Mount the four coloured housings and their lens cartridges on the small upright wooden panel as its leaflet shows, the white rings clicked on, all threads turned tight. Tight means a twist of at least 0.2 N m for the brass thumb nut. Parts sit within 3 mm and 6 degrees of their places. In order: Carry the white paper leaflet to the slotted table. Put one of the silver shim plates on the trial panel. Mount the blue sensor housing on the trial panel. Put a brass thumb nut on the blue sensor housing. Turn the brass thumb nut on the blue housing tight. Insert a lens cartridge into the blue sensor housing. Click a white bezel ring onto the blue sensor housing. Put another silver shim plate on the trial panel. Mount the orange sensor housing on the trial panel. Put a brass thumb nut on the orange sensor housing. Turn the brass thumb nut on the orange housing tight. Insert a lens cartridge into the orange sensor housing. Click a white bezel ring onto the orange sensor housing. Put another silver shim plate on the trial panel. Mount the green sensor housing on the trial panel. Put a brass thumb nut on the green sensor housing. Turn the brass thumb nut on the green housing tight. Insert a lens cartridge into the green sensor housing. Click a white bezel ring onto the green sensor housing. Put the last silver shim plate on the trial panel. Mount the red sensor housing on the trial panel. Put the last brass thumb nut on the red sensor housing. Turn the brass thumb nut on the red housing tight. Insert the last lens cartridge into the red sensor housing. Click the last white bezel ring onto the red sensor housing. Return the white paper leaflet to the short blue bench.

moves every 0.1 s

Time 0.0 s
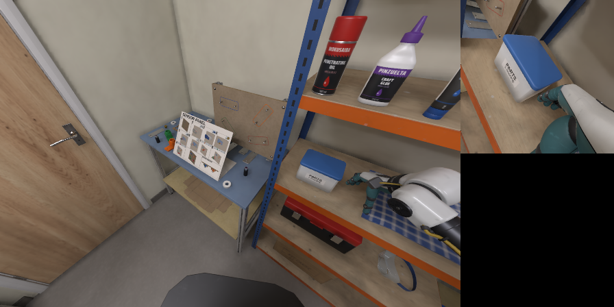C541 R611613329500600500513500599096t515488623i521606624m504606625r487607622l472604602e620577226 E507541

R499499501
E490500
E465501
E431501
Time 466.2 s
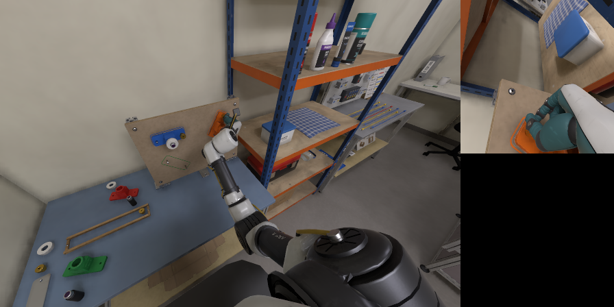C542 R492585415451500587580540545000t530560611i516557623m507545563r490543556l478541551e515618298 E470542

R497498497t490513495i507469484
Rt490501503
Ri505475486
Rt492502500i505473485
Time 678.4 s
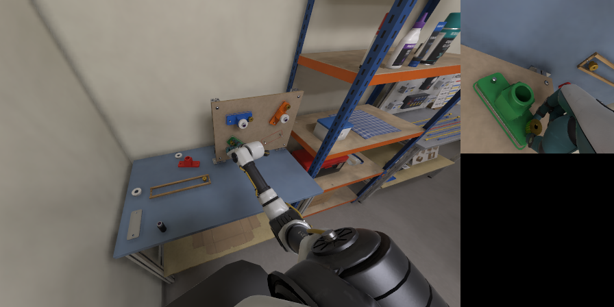C542 R501627418471500596460591488008t514530624i516563625m507544564r490542557l478541551e543618300 E470542

R499498498499500505500
R499498498499500505500
R499498498499500505500
R499498498498500505500
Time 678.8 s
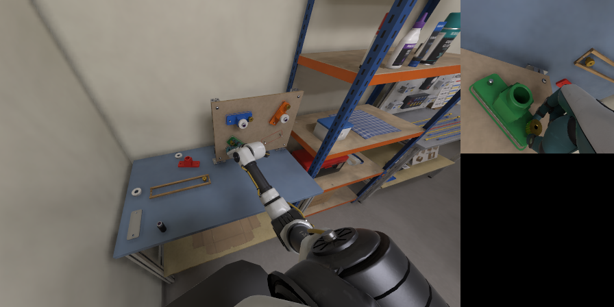C542 R501627418471500596455588486009t513530624i516562625m507545563r490542556l478542551e544618300 E470542

R499497498498500505500t508535484i506465482m500500499r499501499
R500497498499500505500
R499497498499500506500
R499497498499500506500
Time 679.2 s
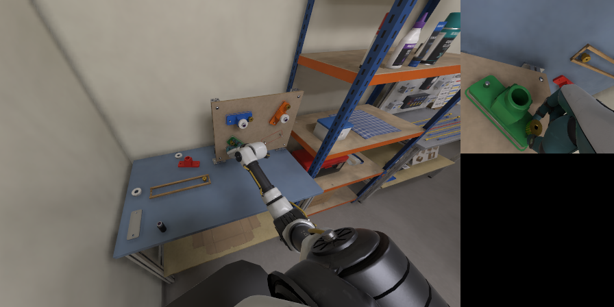C542 R501627418471500596449584484009t512530624i516562625m507545562r489543556l478542551e546618300 E470542

R499497498499500505500
R499497498499500504500t511536483
hold
R499497498500500503500
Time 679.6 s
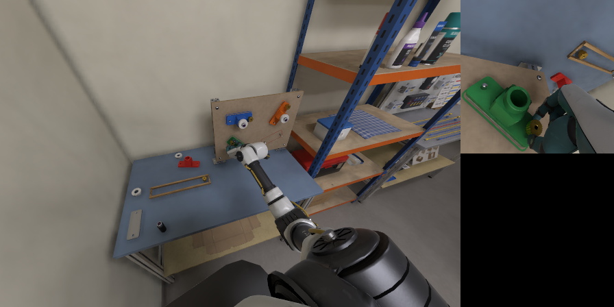C542 R501627418471501596445582483009t512530624i517562625m507545562r489543556l478542551e547617300 E470542

hold
R499497498500499503500
Rt513536483
R499497498499500502500
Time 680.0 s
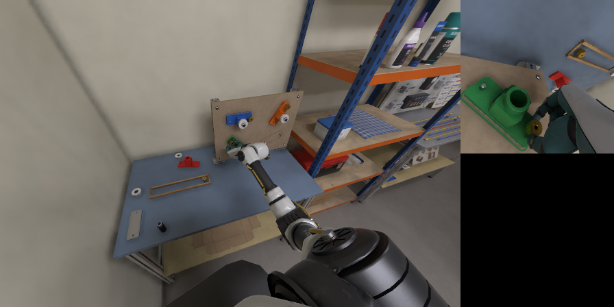C542 R501627418470500595443581482009t512530624i517562625m507545562r489543556l478542551e548617300 E470542

R499497498499500502500
R499497498500500503500
R499497498500500503500
R499497498
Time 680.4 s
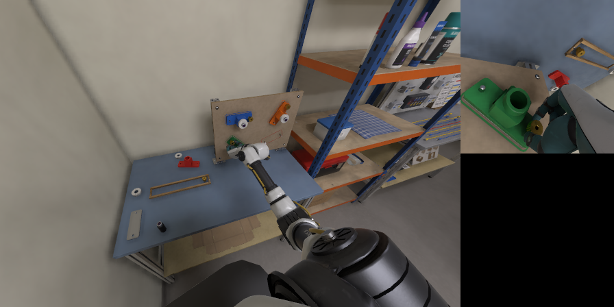C542 R501627418470500596441579482008t518530624i517562625m507545562r489543556l478542551e549617300 E470542

R498496498500500502500
R498496498500500502500
hold
hold
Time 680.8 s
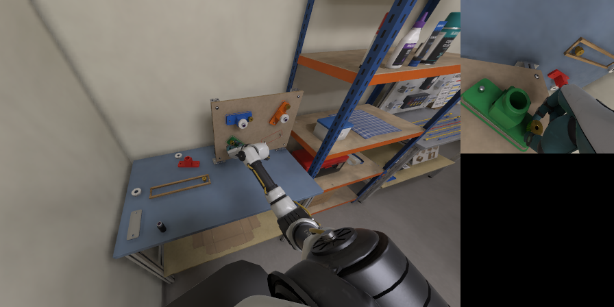C542 R501627418471500596440578481008t518530624i517562625m507545562r489543556l478542551e549617300 E470542

R499496498500500502500
R499496498499500504500t505534484i506466483
R499497498499500505500
R499496498499500505500
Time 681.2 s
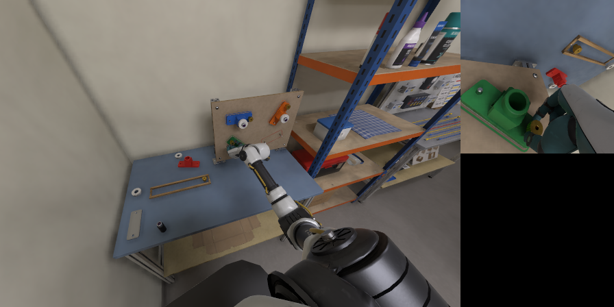C542 R501627418471501596437575480008t518530624i516562625m507545562r489543556l478542551e550617300 E470542

hold
R498496498
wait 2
R498496498500500503500
R498496498499500505500
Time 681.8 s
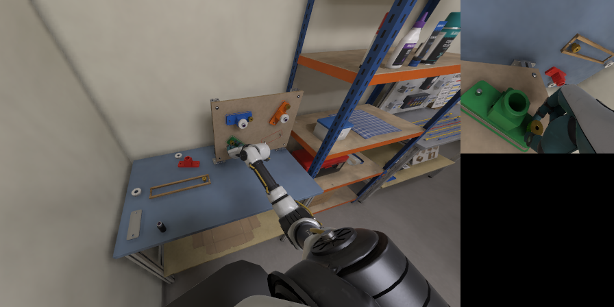C542 R501627418471501596436574480008t518530624i516562625m507545562r489543556l478542551e550616301 E470542

R498496498499500506500
R498496498499500505500
hold
Rt499530486
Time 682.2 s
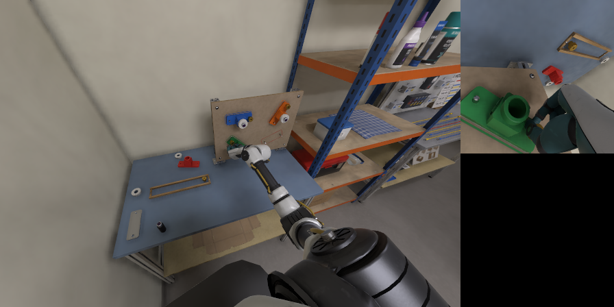C542 R501629418471502596432570478000t526552615i517554623m507545562r489543556l478542551e551616300 E470542

R500489498502500501500t494511495i506470483
hold
Rt494510495
Rt494511494i507469482
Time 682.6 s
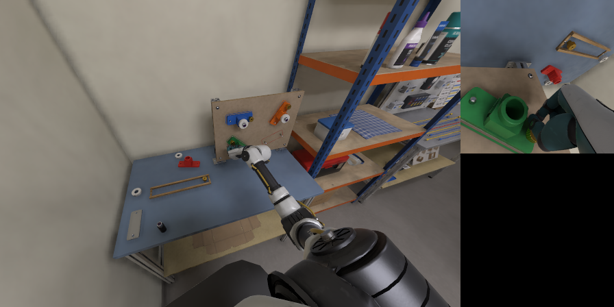C542 R501629417470502596431569478000t526554615i517554624m507545562r489543556l478542551e553616299 E470542

Rt494512494i507468481
R500497498500500500500
hold
Rt494512493i506468482
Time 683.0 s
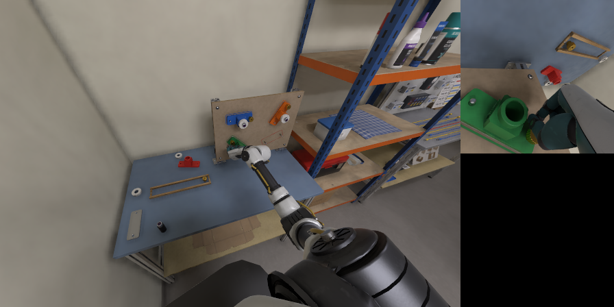C542 R501629417470502595431569477000t526554616i517552624m507545562r489543556l478542551e552616300 E470542

Rt494512492i506470483
Ri506469482
R501495498t495511492i506470483l500500499
R501495497t490481507i498506503l501500500
R502495495t491485507m499498512r501497510l501497509
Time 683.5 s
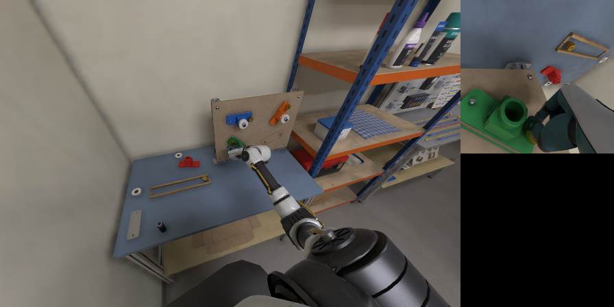C542 R501629417470502596431569477000t525549618i516555626m507545563r489543556l478542551e552616300 E470542

R503495493t491487505
R502495490r500499508
R503495486t491491504
R502496484t492492503i500499499
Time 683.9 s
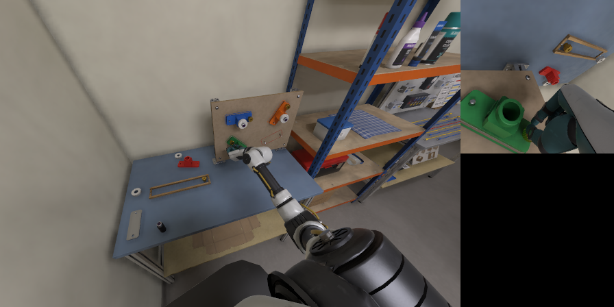C542 R502628414470501596431569478000t518539623i516558627m506543574r490540566l479539560e554617298 E470542

R503499487t496494501i501493498
R501501493t501511495i504477492m500500498r500500499l500500498
Rt502525488i506466484m500500497r500500497l501500497
Rt504530484i507466479m500500497
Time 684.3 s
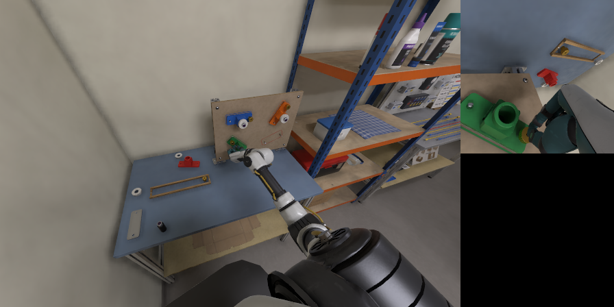C542 R503629412470501596431569478000t516539622i518547624m506543572r490540564l479539558e557618296 E470542

Rt503523489i505476486m500500497r500500497l501501497
Rt502515494i503485493m500500497r500500497
Rt501507497i502492496m500500497l500500498
R500497499502500496500t500503498i501496498m500500499r500500499
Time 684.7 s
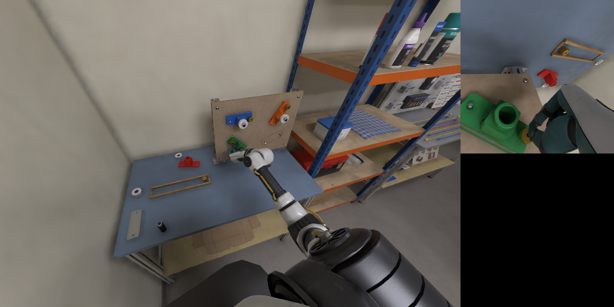C542 R503629412470502596431569478000t516539622i518549625m506543568r490540561l479540555e557618296 E470542

R501495499504500491500t500492500i499510502m500500503r500500502l500500502
R501493499505500487500t500482501i498523502m500500506r500500504l500500502
R500492500505500486500t499481502i497524502r500500504
R500494500504500490500t499488501i498515500l500500502
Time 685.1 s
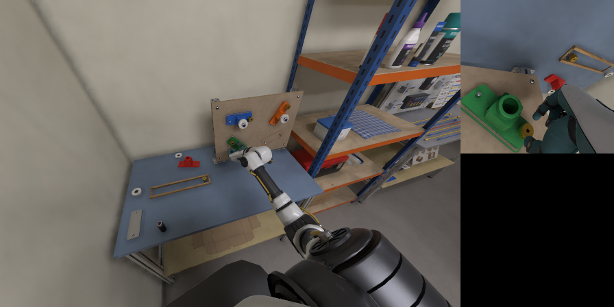C542 R503627412470500595444581482020t515522623i516571627m506543574r490540565l478539557e554618296 E470542

Rt500496501r500500502
Rt500500501l500500502
Ri500501500
hold
Rt500501500l501500501
Rt500501500
hold
Rt500501500
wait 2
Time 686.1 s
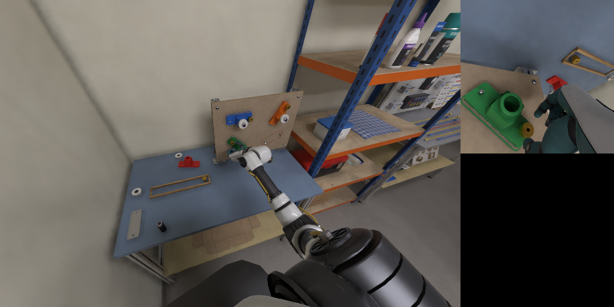C542 R503627412470500596445582483021t515522624i515574627m506543574r490540566l479539560e553619296 E470542

R499498499
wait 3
R498498500501500499500
R496498507
R494498515
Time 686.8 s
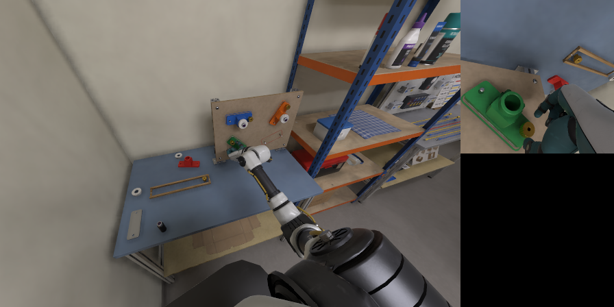C542 R502627414470499596446583484021t515522624i515574627m506543574r490540566l479539560e552619297 E470542

R494498516
R495499511
R497498505
hold
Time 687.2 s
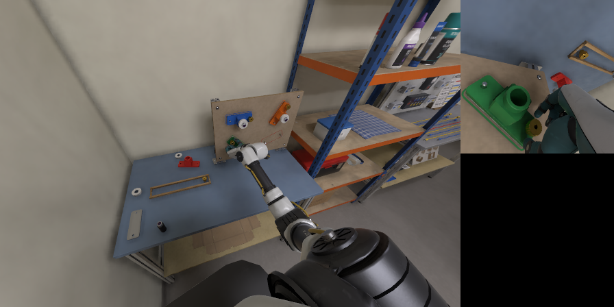C542 R501627419470500596446582484021t515522624i515574627m506543574r490540566l479539560e548617300 E470542

hold
hold
hold
Rt500503500i500493500
hold
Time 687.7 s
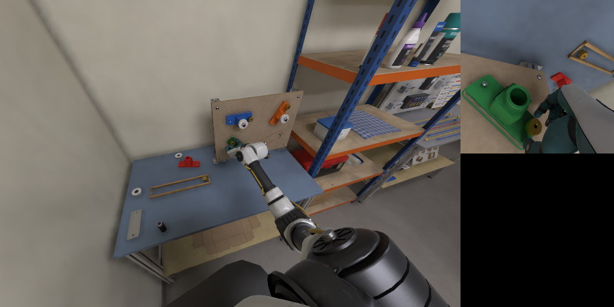C542 R501627419470500596446582484020t515523624i515572627m506543574r490540566l479539560e547617301 E470542

Rt500503501i500492500
Rt500503500i501492500
Rt500504500i501493500
Rt499505500i500498500
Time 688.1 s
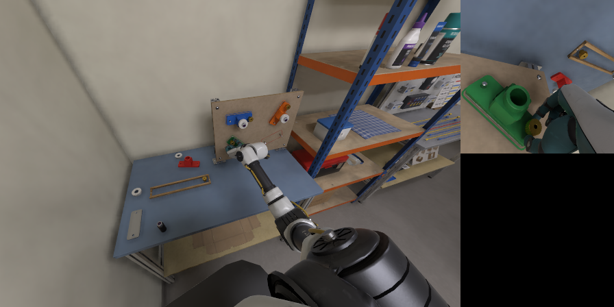C542 R501627418470500596446582484012t516527624i516565627m506543574r490540566l479539560e547617301 E470542

Ri500498499
Rt501512497i503481494m500500499r500500499l500500499
Rt503524491i506467486m500500497r500500497l500500497
Rt504535484i508458477
Ri508459478m500500497r500500497l501500497
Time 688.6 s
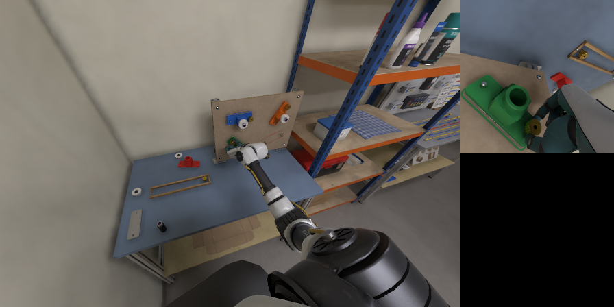C542 R501627418470500595446582483008t515529624i515562626m506543571r490540563l479539557e548617301 E470542

R500498499500500500500m500500497r500500497l501501498
R501498499m500500497r500500497l501501498
Ri509459478m500500497r500500497l500500498
hold
Rm500500497r500501497l500500498
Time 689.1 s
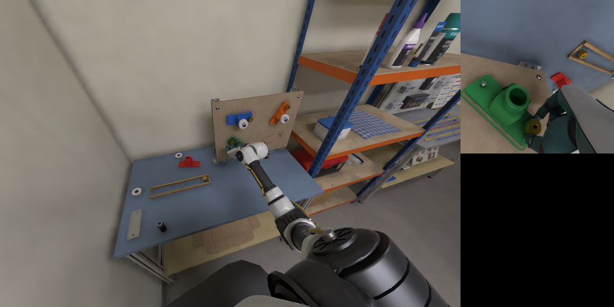C542 R501627419470500595446582483008t515530624i515562626m506544568r490540560l479540554e548617301 E470542

R501498499500500501500
R501498499499500503500m500500497l500501498
R501498499499500504500
R500498499499500505500t505534484m500501498r499501499
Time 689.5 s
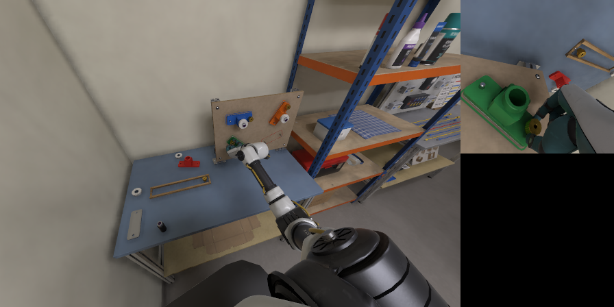C542 R501627419470500595443580482008t514530624i515562626m506544564r490541558l478541552e549617301 E470542

R500498499499500505500
R500498499499500505500
R500498498499500505500m500500499r500501499l500501499
R500498498498500505500
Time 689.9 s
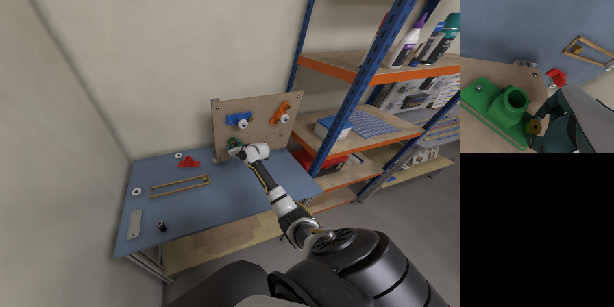C542 R501627419470500595438576481008t513530624i515562626m506545563r490542557l478541551e550616301 E470542

R500498499498500505500
R500498499499500505500
R500498498499500505500t509534484r500501500
R500498498499500505500
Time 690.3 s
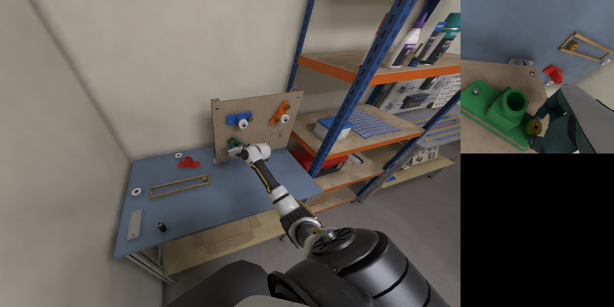C542 R501627419470500595434572479008t511530623i515562626m506545563r490542556l478542551e552616301 E470542

R500498498499501505500
R500498498499500505500
R499497498499500504500
hold
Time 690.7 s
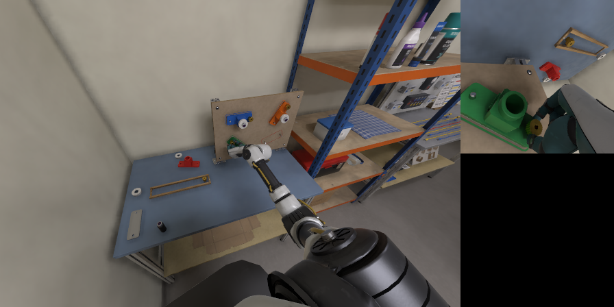C542 R501627419470500595429567478009t513530623i515562626m506545563r490543556l478542551e553615301 E470542

hold
hold
Rt510535484
hold
hold
R499497498
hold
R500497498
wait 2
R500497496
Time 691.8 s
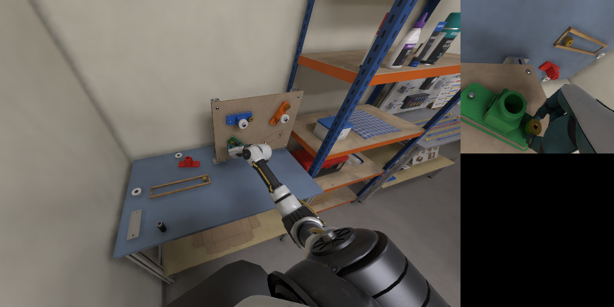C542 R501627418470500595429567478009t514530624i515562626m506545563r490543556l478542551e553615301 E470542

R501497494
R502497491
R503497487500500501500
R505497482
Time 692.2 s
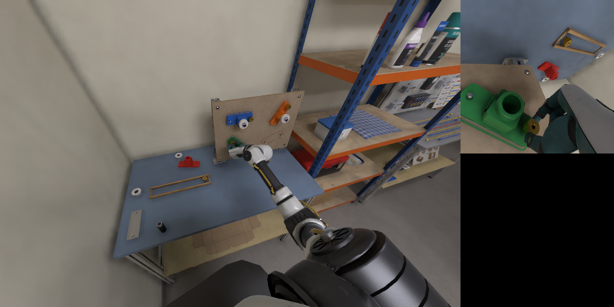C542 R502626416470500595429566478009t517530624i515562626m506545563r490543556l478542551e555616299 E470542

R506498480
R505498483
Rt500525488i506473484
hold
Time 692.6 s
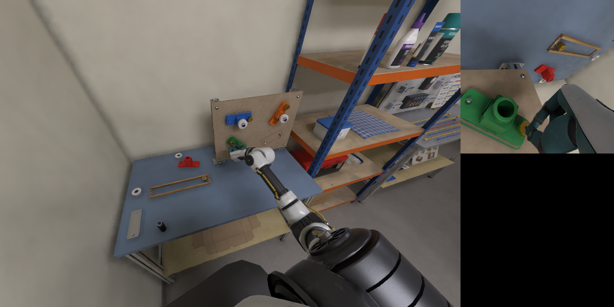C542 R503626413470500595428566478000t520539622i518547623m506545563r490543556l478542551e558617297 E470542

Rt495498503i499504503m500499512r500497510l501497509
Rt496500503
R499499499t497502502
Rt498505500
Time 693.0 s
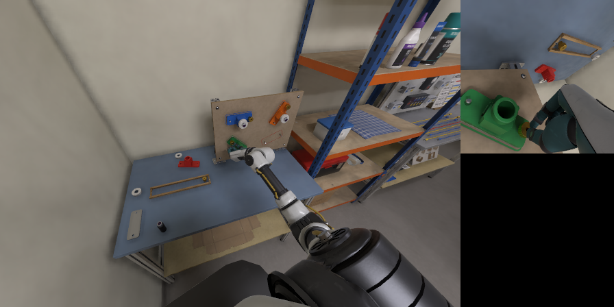C542 R503626412470500595428566478000t516538625i517552625m506544574r490540566l479539560e559617297 E470542

Rt500508498i501493498
Rt502522491i504479490m500500497r500501498l500501498
R499499499500500499500t502521491i504478490r500500497l501500497
Rt501512495i502487495m500500497r500500497l501501497
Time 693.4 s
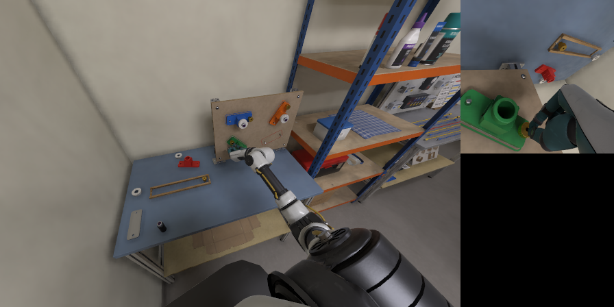C542 R503627412470500595429566477000t515541624i517550625m506544572r490540564l479539557e558617297 E470542

Rt500503499i500497499m500500497r500500497l501501497
R500498499t500502499i501497499m500500497r500500497l500500498
Rm500500497r500500497l500500498
Rm500500497r500501498
